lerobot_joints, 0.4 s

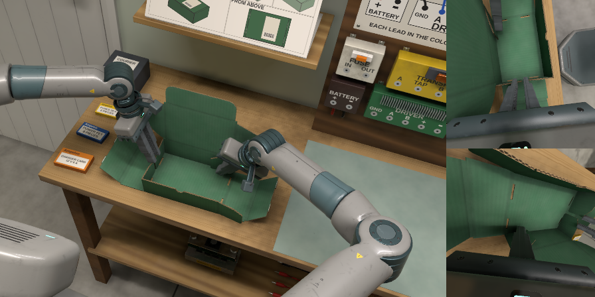R joints 85 36 -95 95 -91 51 -125, 692 -72 786, 22 48 -85, -11 88 46, 0. L joints 93 34 -96 95 -81 71 -29, 642 108 829, 2 -27 -96, -100 -3 -1, 16. Torso joints 578. Base. Camera -79 -297 1869, 61 18 -78, 34 -94 5
{"right_j1.pos": 84.8, "right_j2.pos": 36.0, "right_j3.pos": -95.0, "right_j4.pos": 94.9, "right_j5.pos": -91.3, "right_j6.pos": 50.8, "right_j7.pos": -125.2, "right_grip.pos": 0, "left_j1.pos": 92.7, "left_j2.pos": 34.2, "left_j3.pos": -96.0, "left_j4.pos": 95.3, "left_j5.pos": -81.3, "left_j6.pos": 71.3, "left_j7.pos": -29.0, "left_grip.pos": 13, "t1.pos": 577.5, "forward.pos": 0.0, "left.pos": 0.0, "turn_left.pos": 0.0}

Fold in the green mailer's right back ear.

{"right_j1.pos": 84.4, "right_j2.pos": 42.3, "right_j3.pos": -92.8, "right_j4.pos": 94.8, "right_j5.pos": -82.8, "right_j6.pos": 54.2, "right_j7.pos": -134.7, "right_grip.pos": 0, "left_j1.pos": 92.2, "left_j2.pos": 33.9, "left_j3.pos": -96.4, "left_j4.pos": 94.8, "left_j5.pos": -81.4, "left_j6.pos": 71.4, "left_j7.pos": -29.4, "left_grip.pos": 13, "t1.pos": 577.1, "forward.pos": 0.0, "left.pos": 0.0, "turn_left.pos": 0.0}
